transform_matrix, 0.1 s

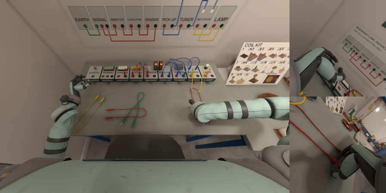R 282 -346 1, 0 0 -100, 10 -100 0, 12, tips 14 23 90, 14 57 92, 5 37 62. L 434 291 200, 76 -65 0, -65 -76 -1, 11, tips 15 -23 90, 14 -57 91, 5 -37 62. Base. Head 0 55. Camera 105 0 576, 50 0 -87, 0 -100 0
right matrix: 0.995 0.098 0.002 0.282 0.098 -0.995 -0.002 -0.346 0.001 0.003 -1.000 0.001; gripper: 0.012; thumb: 0.014 0.023 0.090; index: 0.014 0.057 0.092; middle: 0.005 0.037 0.062
left matrix: -0.003 -0.649 0.761 0.434 -0.004 -0.761 -0.649 0.291 1.000 -0.005 0.000 0.200; gripper: 0.011; thumb: 0.015 -0.023 0.090; index: 0.014 -0.057 0.091; middle: 0.005 -0.037 0.062
base: 0.000 0.000 0.000
head: 0.001 0.962

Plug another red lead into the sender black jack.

right matrix: 0.995 0.099 0.003 0.282 0.099 -0.995 -0.001 -0.347 0.003 0.001 -1.000 -0.003; thumb: 0.015 0.022 0.091; index: 0.014 0.057 0.091; middle: 0.005 0.037 0.063
left matrix: -0.003 -0.649 0.761 0.434 -0.003 -0.761 -0.649 0.291 1.000 -0.004 0.001 0.200; gripper: 0.012; thumb: 0.014 -0.023 0.090
head: 0.000 0.960
